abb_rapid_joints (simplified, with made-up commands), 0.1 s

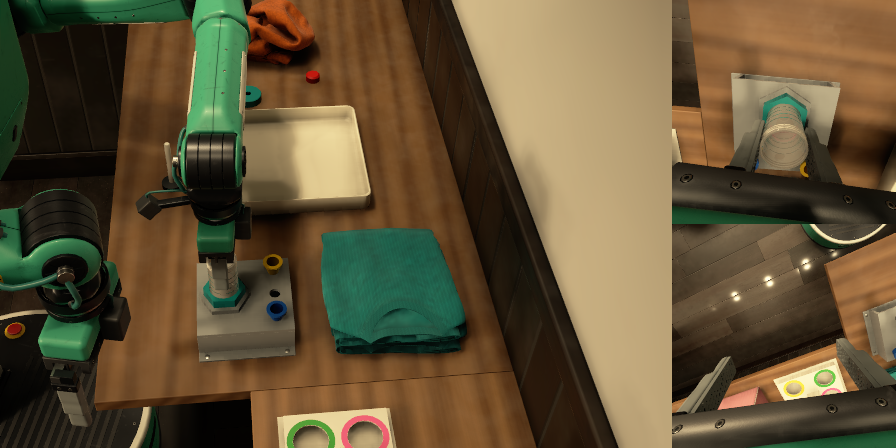R joints -7 122 17 107 123 -89 24, 464 -456 266, 0 0 -100, 0 100 0, 110. L joints 103 -4 -96 79 -76 85 -91, 534 -161 109, 0 0 -100, -13 99 0, 42. Torso joints 598. Base. Camera 759 -985 1077, -5 69 -72, 99 11 3
T_ROB_R: MoveAbsJ [-6.6,122.2,17.4,106.9,123.2,-88.9,23.5], v10, fine, tool0;
T_ROB_R: g_MoveTo 110.0;
T_ROB_L: MoveAbsJ [102.6,-3.6,-96.1,79.5,-76.4,85.4,-90.7], v10, fine, tool0;
T_ROB_L: g_MoveTo 42.1;
Set_torso [597.9];
Set_base [0.0,0.0,0.0];

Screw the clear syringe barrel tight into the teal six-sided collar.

T_ROB_R: MoveAbsJ [-6.5,122.3,17.5,106.8,123.3,-89.1,23.5], v20, fine, tool0;
T_ROB_L: MoveAbsJ [102.0,-3.4,-95.5,79.5,-77.2,86.0,-114.2], v30, fine, tool0;
T_ROB_L: g_MoveTo 37.2;
Set_torso [596.3];
